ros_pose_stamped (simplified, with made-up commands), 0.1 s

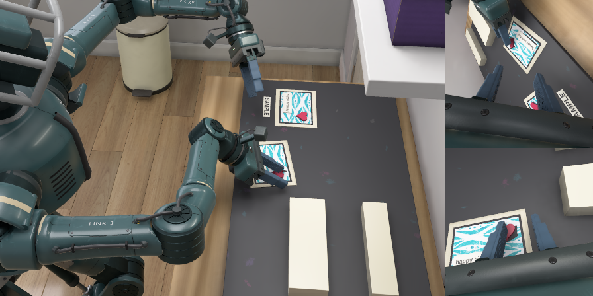R 561 88 891, 76 6 -64, 9 -100 1, 40. L 511 277 985, 24 -72 -65, -22 61 -76, 50. Base. Camera 440 -876 1898, 0 72 -69, 100 0 -1
right_pose: {position: {x: 0.5609, y: 0.0876, z: 0.8909}, orientation: {x: -0.905, y: -0.043, z: -0.422, w: 0.015}}
right_gripper: {position: 0.0396}
left_pose: {position: {x: 0.5112, y: 0.2774, z: 0.9853}, orientation: {x: -0.151, y: 0.896, z: -0.413, w: 0.067}}
left_gripper: {position: 0.0497}
base: {forward: 0.0000, left: 0.0000, turn_left: 0.000}

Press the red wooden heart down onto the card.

right_pose: {position: {x: 0.5609, y: 0.0876, z: 0.8790}, orientation: {x: -0.906, y: -0.043, z: -0.422, w: 0.014}}
left_pose: {position: {x: 0.5112, y: 0.2776, z: 0.9851}, orientation: {x: -0.151, y: 0.896, z: -0.413, w: 0.067}}
